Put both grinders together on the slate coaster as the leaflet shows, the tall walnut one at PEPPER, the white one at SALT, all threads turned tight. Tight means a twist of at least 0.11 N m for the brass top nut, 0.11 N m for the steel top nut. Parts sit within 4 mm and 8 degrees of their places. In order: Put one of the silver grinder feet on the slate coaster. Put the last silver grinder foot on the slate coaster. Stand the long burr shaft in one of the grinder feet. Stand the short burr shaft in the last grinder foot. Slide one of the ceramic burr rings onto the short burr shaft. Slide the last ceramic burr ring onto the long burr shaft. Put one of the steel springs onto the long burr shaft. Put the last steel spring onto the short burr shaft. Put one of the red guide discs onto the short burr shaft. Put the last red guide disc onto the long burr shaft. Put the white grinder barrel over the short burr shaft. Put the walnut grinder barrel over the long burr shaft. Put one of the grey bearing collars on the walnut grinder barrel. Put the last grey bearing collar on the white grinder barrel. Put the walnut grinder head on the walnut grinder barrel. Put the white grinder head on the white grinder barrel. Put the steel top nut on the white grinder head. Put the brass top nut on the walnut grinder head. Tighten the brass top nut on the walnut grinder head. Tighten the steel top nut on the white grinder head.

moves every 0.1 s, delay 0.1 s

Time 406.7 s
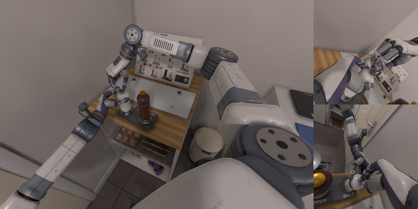C547 R457595369500600500419500442009t515535624i523559625m506559625r490540566l479539559e551560357 L455606369581509557557501418045t515486624i524428626m507424625r490457556l478458551e400610245 E463547

R500514501500505500500
R502512501501534499500
R503511502500550499500m500502502e542497494
R501510501499552499500e536493494
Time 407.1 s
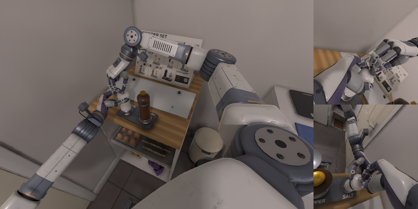C546 R456596370500600500410500456009t514535624i524559625m506559625r490540566l479539559e550561358 L455607369581509557557501418045t515486624i524428626m507423625r490457556l478458551e400610246 E463547

R500510501499549499500e526490495
R500510500500548500500t502499501
R500510500500548500500t503498501i500500501
R500510500500549500500e496501501
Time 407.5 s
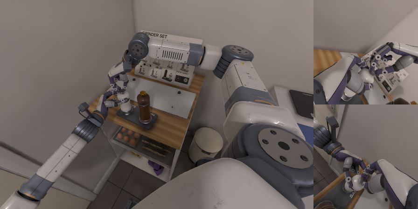C546 R456596370500600500401500514009t513535624i524559625m506560626r490540566l479539559e561557356 L455607369581509557557501418045t515486624i524428626m507423625r490457556l478458551e400610246 E463547

R499510501500551500500e485504503 Le500501499
R499510500499552499500t504498501m500499499e473504505
R498510500499556499500i501501500e462501507 Le502498499
R498510500500559500500e451502506
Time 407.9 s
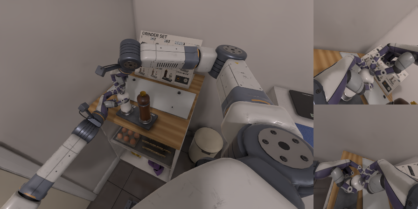C547 R456598369500600499440501580009t513535624i523558626m506560625r490540566l479539559e556558357 L455608369581509557557501418045t515486624i524428626m507423625r490457556l478458551e400611245 E463547

R498510500501560499500t505498501e444502504
R497508501500553499500e449495501 Le499501500
R498501501500533499500e468487500 Le499502500
R498496502501506499500t506498501i499499499e494483500
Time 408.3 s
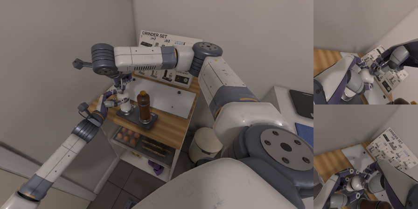C546 R456596369500600499511501599010t514535624i525560626m506560625r490540566l479539559e537556359 L455607369581508557558501418045t515486624i524428626m507423625r490457556l478458551e400610246 E463547

R499496502501475500500e521486500
R501497501501453501500i499498499m500497499e543497499
R502499500500443501500t498501499
R501499501500442501500t496501499
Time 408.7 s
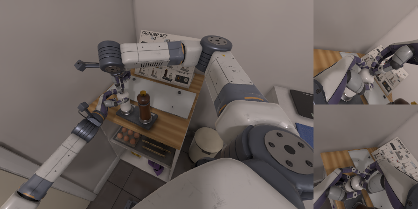C547 R456595369501600500473501596011t519533625i524559625m506560626r490540566l479539559e543550358 L455606368582509557557501418045t515486624i524428626m507423625r490457556l478458551e400610245 E463547

R500499502500444501500m500497499
R500500502500446502500i500501501m501500500
R500500502500449502500m500501500
R500500502500452502500 Lt503470493
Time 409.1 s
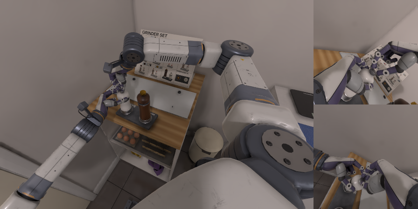C547 R457594369501600500413501550009t515534624i524559625m507558625r490540566l479539559e559554356 L455606368581509557557501418045t515486624i524428626m507423625r490457556l478458551e400610245 E463547

R500500503500453501500
R500500503500452501500
R499500502500450501500
R499501502499447500500
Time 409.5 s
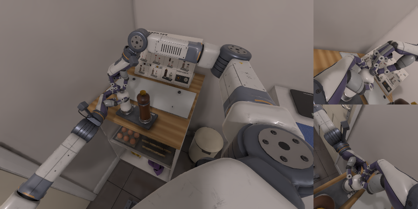C547 R457594369501600500401501485010t515534624i524560626m506559625r490540566l479539559e559557356 L455606369581509557557501418045t516486624i524428626m507423625r490457556l478458551e400610245 E463547

R499501501499447500500
R499500501500463501500
hold
R501501500500497500500
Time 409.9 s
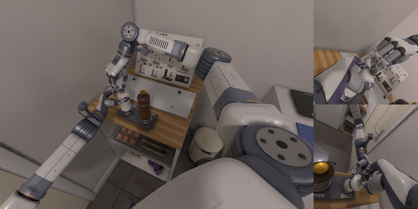C547 R457594369499600500427499432010t515534624i524560626m506559625r490540566l479539559e546560358 L456606368582508557557501418045t516486624i524428626m507424625r490457556l478458551e400610245 E463547

R501501500
hold
hold
R499506501
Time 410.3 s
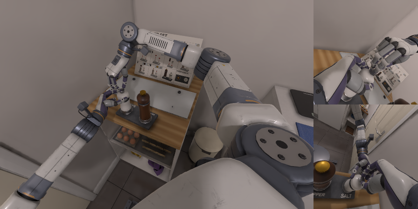C547 R457594369500600500427499432010t515534624i524560626m506559625r490540566l479539559e545560358 L455606369581509557557501418045t516486624i524428626m507424625r490457556l478458551e400610245 E463547

R500513501500501499500 Lt500470493i498513497
R500513501500516499500e516501498
R501512502500539499500t500501500e534498496
R502511502500551499500m500502503e541496494
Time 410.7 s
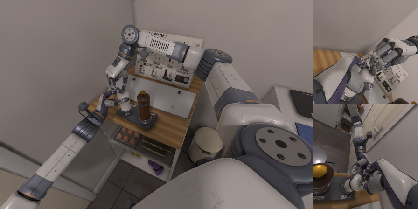C546 R456596369500600500418500443010t515533624i524560626m506557623r490540566l479539559e547561358 L456607369581509557557501418045t515486624i524428626m507423625r490457556l478458551e400611246 E463547

R503511502499551499500i500499499m500503503e534494494
R501511501499549499500t500502500m500503504
R500511501499548499500m501504504
R501511500499548499500t500503500
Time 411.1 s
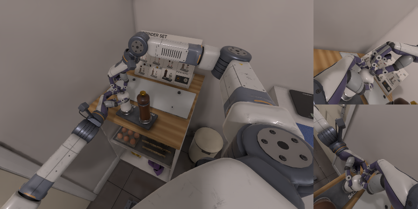C546 R456596370500600500400500501010t515533624i524559625m506557623r490540566l479539559e559558356 L455607369581509557557501418045t515486624i524428626m507423625r490457556l478458551e400611246 E463547

R501511500499549499500m501505504
R500512500499550499500t501504500m500506505
R499512500499553499500
R499512499499556499500t503504500
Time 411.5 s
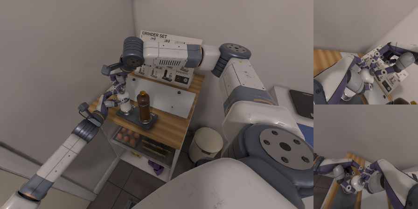C546 R456596369499600500429500571009t513535625i524559625m507559626r490540566l479539559e558556357 L455607369581509557557501418045t515486624i524428626m507423625r490457556l478458551e400611246 E463547

R498510501500559499500i500500501
R498510501500560499500t505500500m500499499 Lt503470493
R498507501500549499500m500498498e453495501
R498500501500528499500t506499500e473484500 Le499500500
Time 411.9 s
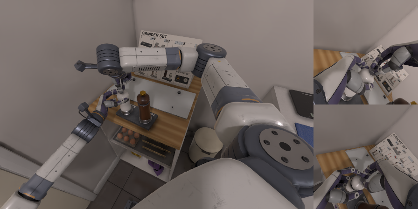C546 R456596369499600500492500600010t512537624i524559626m506563629r490540566l479539559e540557359 L455607369581509557558501418045t515486624i524428626m507423625r490457556l478458551e400610246 E463547

R499496502500499499500m500497498e500482500
R500497502500470499500t505499500m500497497e526488500
R502499501500450500500t500499500m500496497
R502500500500442500500t498499500m500497498
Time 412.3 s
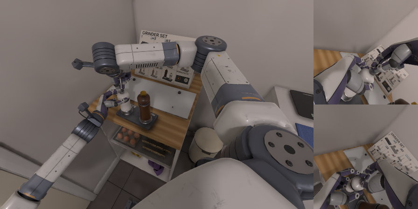C547 R456595369500600500489500599009t518535624i524559626m506561626r490540566l479539559e539551358 L456607368582508557557501418045t516486624i524428626m507424625r490457556l478458551e400610245 E463547

R502499501500441501500t497499500
R501499502500444501500m500500501
R500500502500447501500
R500500502500450501500
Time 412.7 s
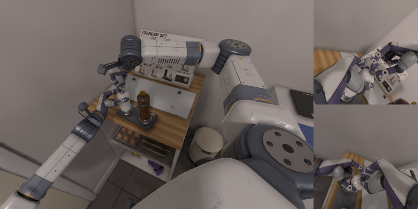C547 R457595369501600500421501561009t516534624i524559626m506559625r490540566l479539559e557553356 L455606368581509557557501418045t516486624i524428626m507423625r490457556l478458551e400610245 E463547

R500500502499452501500
R500500503499453501500
R499500503499452501500
R499501502500449501500
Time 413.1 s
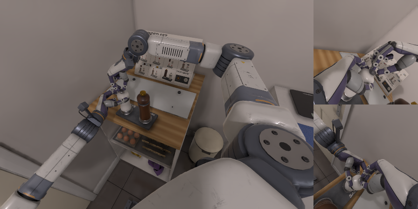C547 R457595369501600500400501499009t515534624i524559626m506559625r490540566l479539559e560556356 L455606369581509557557501418045t516486624i524428626m507423625r490457556l478458551e400610245 E463547

R499501501500445501500
R499503501500450501500
R499509501500469500500
R500514501500494499500
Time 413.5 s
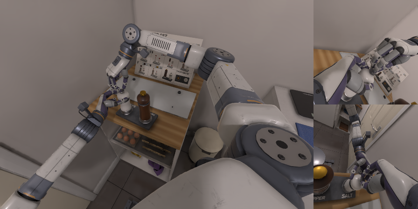C547 R456595369499600500424499435009t515534624i524559626m506558625r490540566l479539559e548560358 L456606368581509557557501418045t516486624i524428626m507423625r490457556l478458551e400610245 E463547

R501513501500525499500m500502501
R503512502500546498500
R503511502500553499500i500500499m500504503e539492494
R501511501499551499500t500502500m500504504
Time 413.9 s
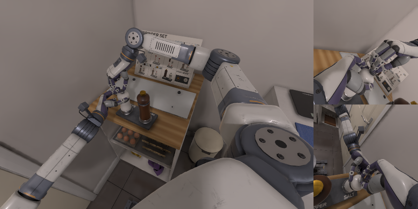C547 R456596370500600500406500467009t515533624i524559626m506557623r490540566l479539559e552561357 L455607369581509557557501418045t515486624i524428626m507423625r490457556l478458551e400610246 E463547

R501511500499549500500m500505504
R501511500499548499500
R501511500499548499500t502503500m500506504e499500500
R499510500500551500500
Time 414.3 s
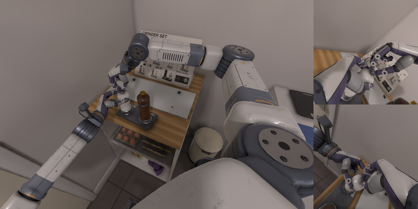C546 R456597369500600500406500533010t512535624i524559625m506561626r490540566l479539559e561557356 L455607369581509557557501418045t515486624i524428626m507423625r490457556l478458551e400610246 E463547

R498510500500552500500t505500501i500500501m500499500
R498510500500555500500t506499501m500497499
R498510501500558499500t508499501m500497498
R497510500500559499500t510498501e447501505
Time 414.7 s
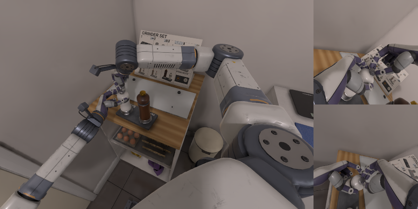C546 R456597369500600500453500588009t509537623i524561626m506560627r490540566l479539559e553557358 L455607369581509557558501418045t515486624i524428626m507423625r490457556l478458551e399610246 E463547

R496509500500557500500t511497502i499497499e446497502
R497502500501539500500t512496502i499496499e463489501
R497496501501518499500t513495502i499495498e482482499 Le501500501
R499496502t512496501i499495498e493485499
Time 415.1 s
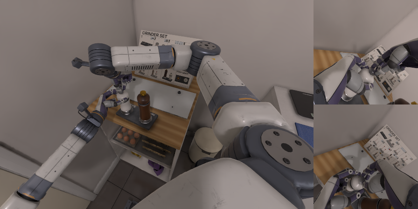C547 R457596369500600500515500599010t515536624i524561626m506560625r490540566l479539559e536555359 L455607369581508557557501418045t516486624i524428626m507423625r490457556l478458551e400610245 E463547

R499497501t505498501i499497499 Le500500500
Rt496500500i500501500
R499499501t493501500m500498500
Rt493502499
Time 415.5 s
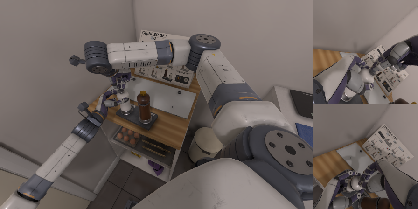C547 R456595369500600500517500599010t520533625i523557625m506560625r490540566l479539559e534550358 L455607368581509557557501418045t516486624i524428626m507424625r490457556l478458551e400610245 E463547

Ri500501501
hold
R500500501
hold
hold
Rm500501500
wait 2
R501500500t500489500i500510500m500510500
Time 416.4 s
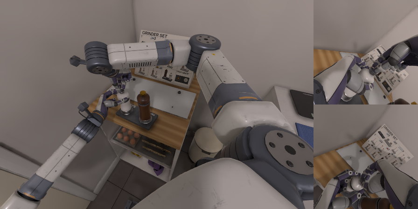C547 R456595369500600500517500599009t515535624i523559626m506559626r490540566l479539559e534550358 L455607368581509557557501418045t516486624i524428626m507424625r490457556l478458551e400610245 E463547

R502499500500496500500t500488500i500511500m500511500e506494500
R502499500500477501500e525490500
R502499500499456500500
R502500501499443500500
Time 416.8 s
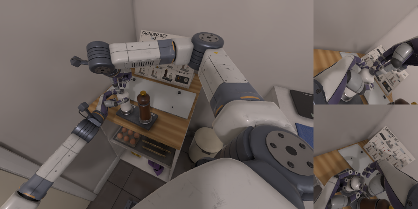C547 R457595369500600500505500600030t515524624i523569626m506569626r490540566l479539559e538548358 L456607368582508557557501418045t516486624i524428626m507424625r490457556l478458551e400610245 E463547

R502500501500441501500
R501501501500443501500
R500500501500446501500
R500501503496462504500
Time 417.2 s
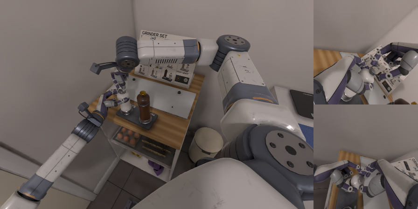C547 R457594368501600500440501580032t515523624i523570626m506570626r490540566l479539559e557550356 L455607368581509557557501418045t516486624i524428626m507424625r490457556l478458551e400610245 E463547

R500501505490482508500
R501502505486496509500
R501502504485500509500
R501505503489500506500
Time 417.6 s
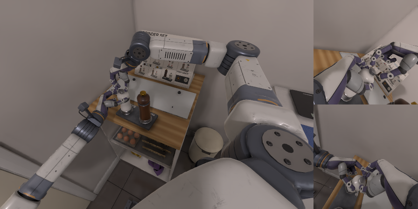C547 R457595369496600491412500547032t515523624i523570626m506570626r490540566l479539559e564554355 L455607368581509557557501418045t516486624i524428626m507424625r490457556l478458551e400610245 E463547

R500509502494500503500
R499508501
hold
hold
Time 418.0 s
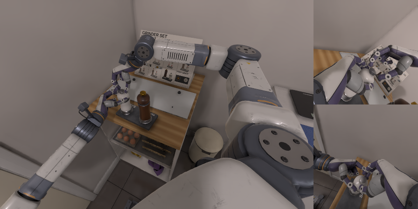C547 R457597369489597478412500547032t515523624i523570626m506570626r490540566l479539559e565556354 L455607368581509557557501418045t516486624i524428626m507424625r490457556l478458551e400610245 E463547

hold
R500501501 Lt501470493
Rt500505500i500494500m500494500
hold
Rt500505500i500493500m500494500
Rt500504500i500493499m500494499
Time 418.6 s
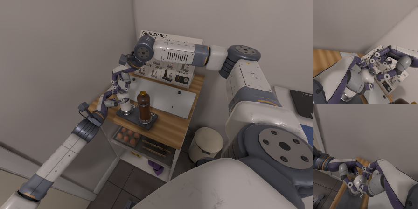C547 R457597369489597478412500547025t515526624i523566626m506566626r490540566l479539559e565556354 L456607368581509557557501418045t516486624i524428626m507424625r490457556l478458551e400610245 E463547

Rt500504500i500493499m500494499
Rt500504500i500499500m500497500
Rt500508498i499496499m500497499
Rt502520493i498490496m500491495r500501498l500500498
